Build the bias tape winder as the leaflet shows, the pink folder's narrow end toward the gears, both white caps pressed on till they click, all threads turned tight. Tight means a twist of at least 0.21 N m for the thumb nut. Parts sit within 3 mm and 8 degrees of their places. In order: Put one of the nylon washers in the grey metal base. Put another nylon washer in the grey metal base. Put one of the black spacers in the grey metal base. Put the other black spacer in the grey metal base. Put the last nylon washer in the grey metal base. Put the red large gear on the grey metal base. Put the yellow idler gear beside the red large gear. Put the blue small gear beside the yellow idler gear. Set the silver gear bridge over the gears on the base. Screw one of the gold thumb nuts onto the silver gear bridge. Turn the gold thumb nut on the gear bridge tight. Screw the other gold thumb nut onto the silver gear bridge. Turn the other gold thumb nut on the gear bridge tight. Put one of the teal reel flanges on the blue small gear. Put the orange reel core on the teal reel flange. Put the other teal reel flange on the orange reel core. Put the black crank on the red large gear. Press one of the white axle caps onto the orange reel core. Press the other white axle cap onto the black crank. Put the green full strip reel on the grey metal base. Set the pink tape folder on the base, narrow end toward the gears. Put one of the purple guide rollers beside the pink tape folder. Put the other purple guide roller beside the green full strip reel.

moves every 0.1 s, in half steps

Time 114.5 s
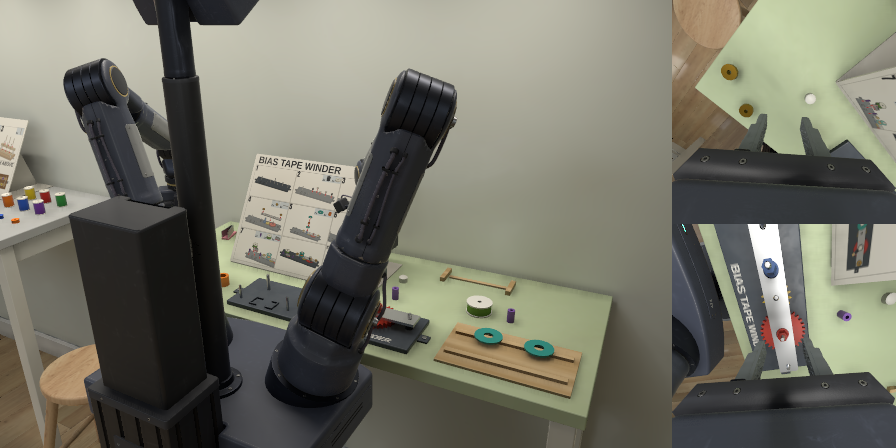C522 R518641521499600500556500583050e527539458 L398641587500600500598500520045e386538524

R593480458499524498500 L408534516502508499500
R595486457500524500500 L409534518503510501500
R597488456500524500500 L413534516501510502500
R596488458499524498500 L425534514501508502500
R598488457499526498500 L438534512501506502500
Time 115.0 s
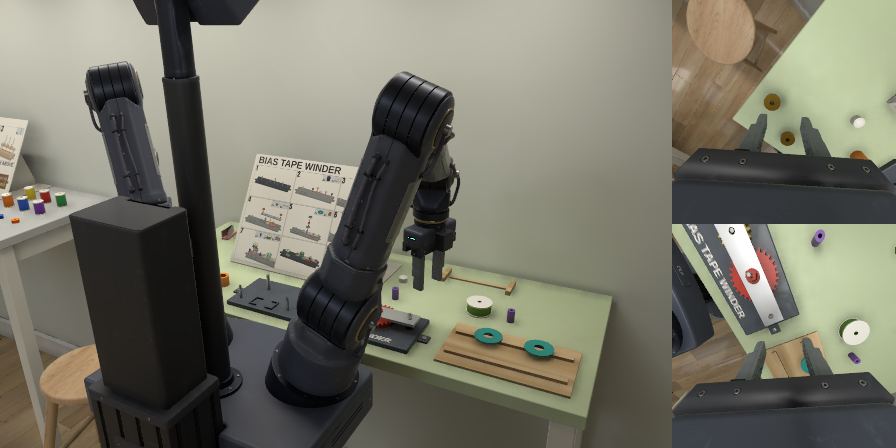C522 R544637510500600500574500568050e523539446 L375651592500600500599500512045e390540534

R598488457499526498500 L459534509
R597488456499524498500 L477532504500502500500
R595488457499524498500 L491518500
R595488457500524500500
R596488458500524500500 L501500497
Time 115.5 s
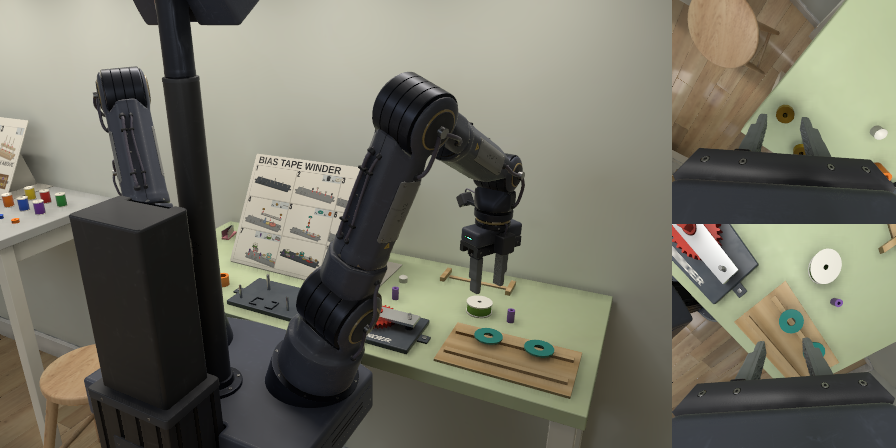C522 R570634498499600500588501548050e524539446 L371657593500600500599500511045e391543541

R596488458499524498500
R595490457499524498500
R590490460499522498500
R571490468499518498500
R551492476501514497500
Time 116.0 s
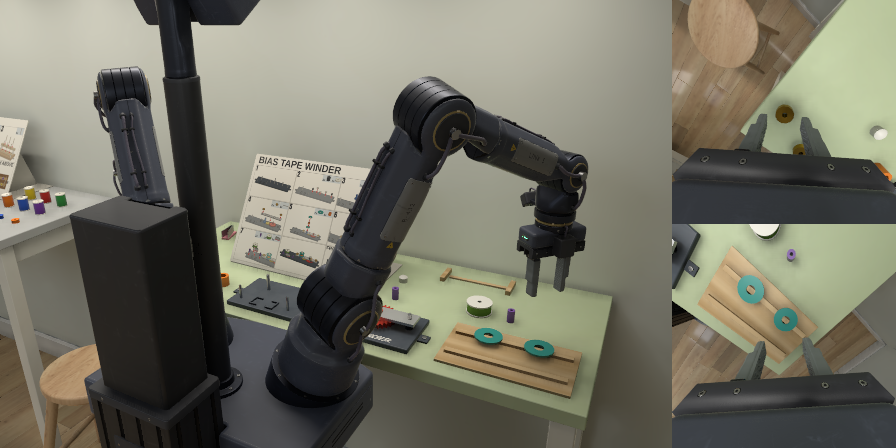C522 R594631488500600500595500530050e531541452 L371657593500600500599500511045e391543541

R525496486
R506498494500502500500
hold
hold
L499498498
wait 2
L497498499
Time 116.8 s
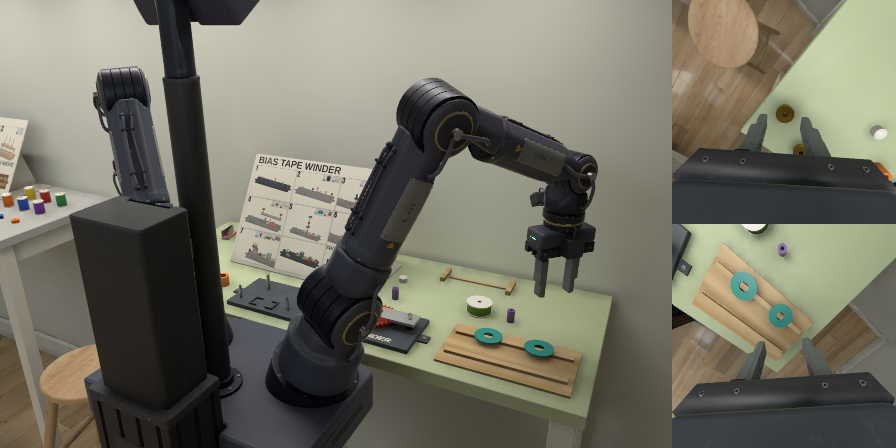C522 R596631487500600500596500528050e532542453 L371657593500600500599500511045e391543541

hold
hold
hold
L501518497500502500500
L503538496
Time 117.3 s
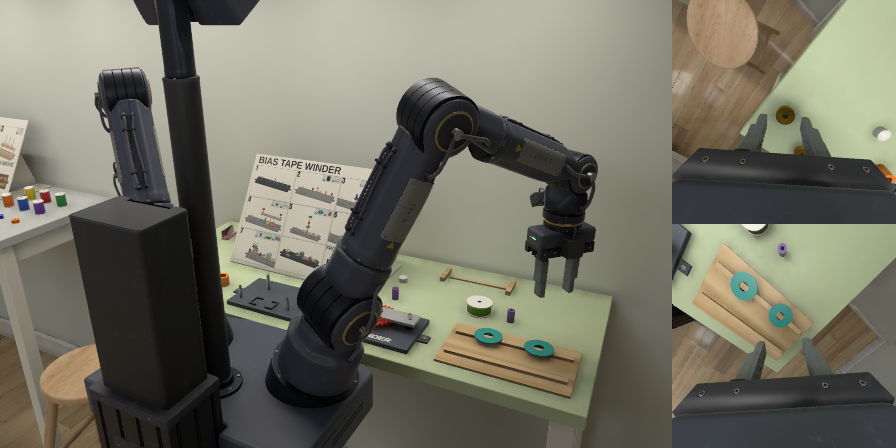C522 R596631487500600500596500528050e532542453 L371660593500600500600500510045e391543542

L502540499500502500500
L501534497
L501520497
hold
hold
L499498498502500499460
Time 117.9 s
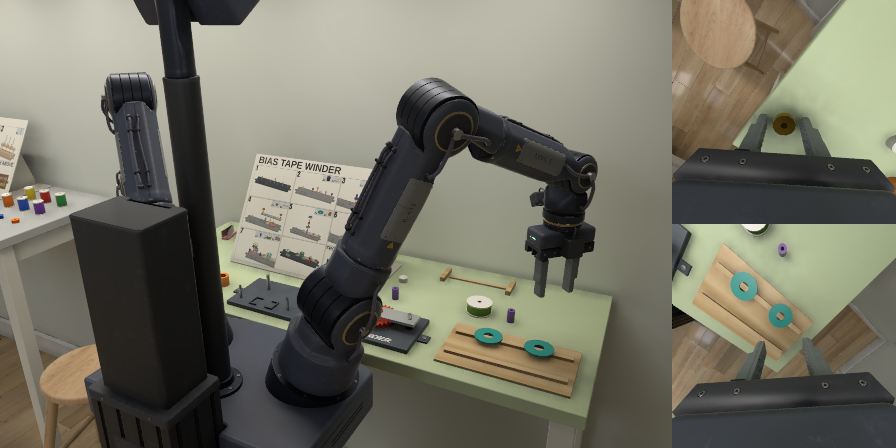C522 R595631487500600500596500528050e532542453 L371666593500600500600500509045e392546548

L499498498502500499460
L499498498500500500460
hold
L499500498500500500464
hold
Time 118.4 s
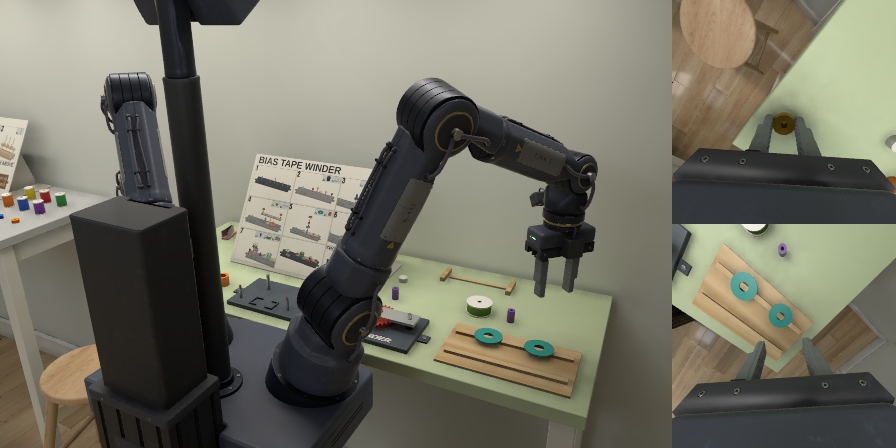C522 R596631487500600500596500528050e532542453 L372666593500600500600500509029e392546548

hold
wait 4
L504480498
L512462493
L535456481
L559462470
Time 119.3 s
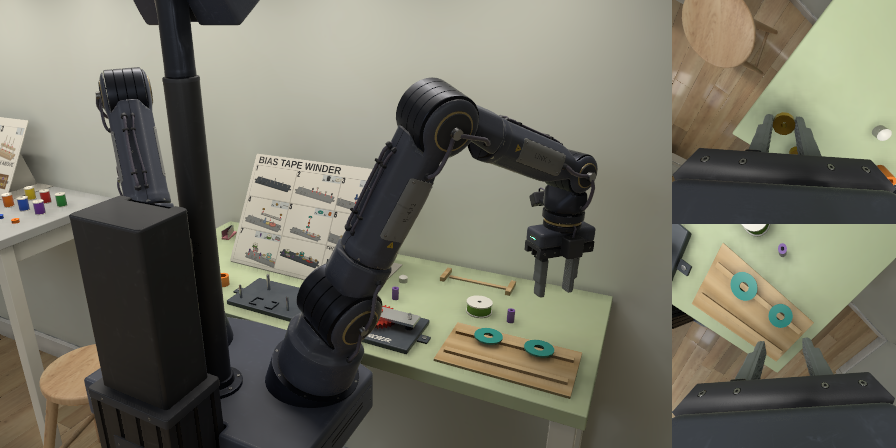C522 R595631487500600500596500528050e532542453 L375659591500600500600500509029e392543541

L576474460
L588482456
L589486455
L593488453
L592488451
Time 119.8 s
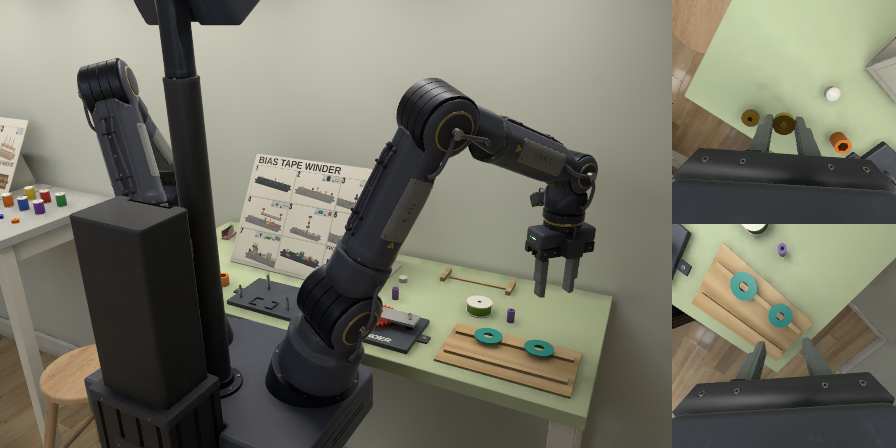C522 R596631487500600500596500528050e532542453 L399654580499600501600501509029e389538527

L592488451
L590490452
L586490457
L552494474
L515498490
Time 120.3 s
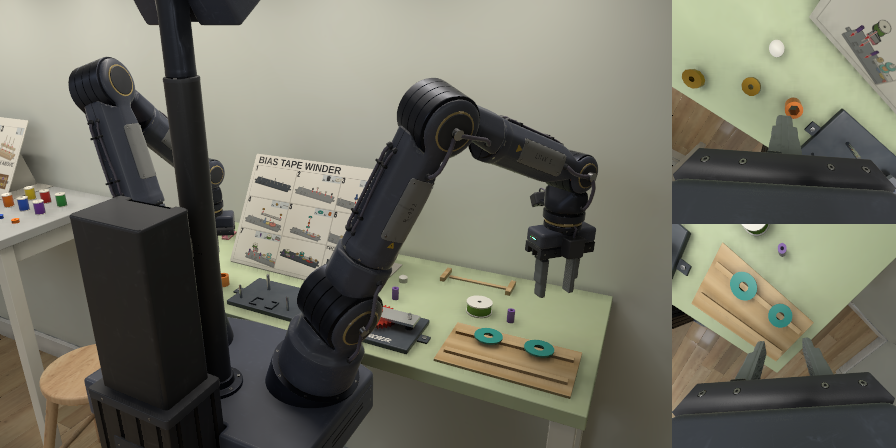C522 R596631487500600500596500528050e532542453 L421652569499600501600501509000e388538524

hold
hold
L485504506500498500540
L467510514500498500540
L447516525500496500540
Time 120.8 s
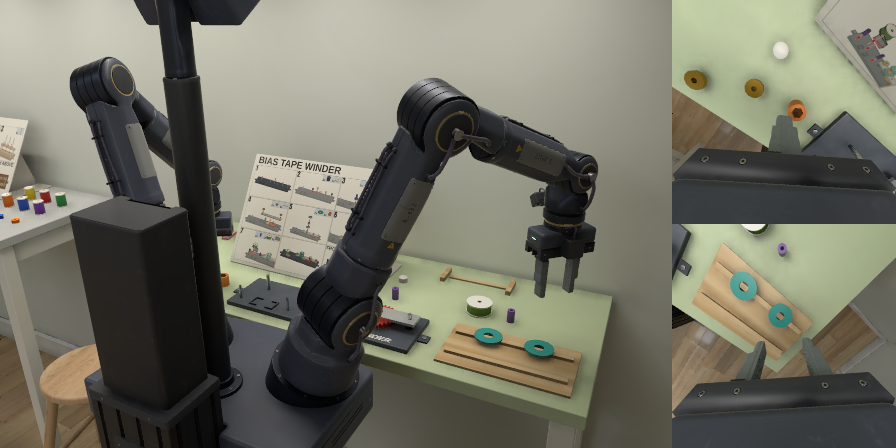C522 R596631487500600500596500528050e532542453 L418653570499600500600501510000e388538525

L434518530499494498540
L443516525499496498540
L458512519502498499530
L478506510
hold
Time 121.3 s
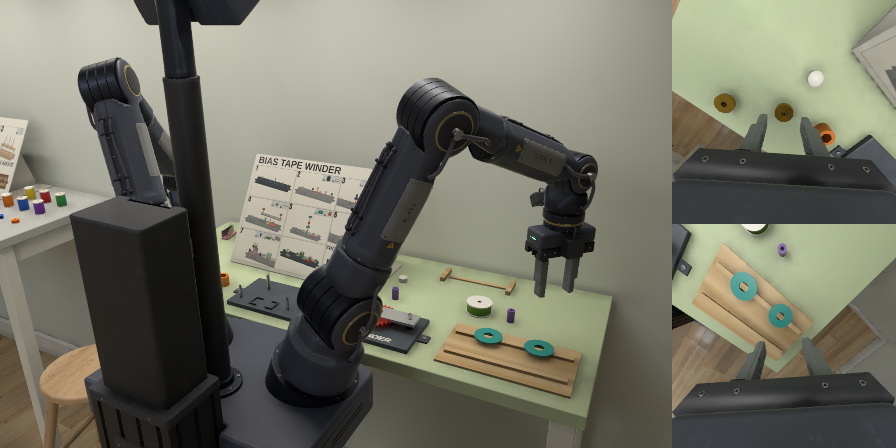C522 R596631487500600500596500528050e532542453 L405657576501600500599499513045e390538528

hold
hold
L499518498500494500500
L499536498500492500500
L499540498500494500500
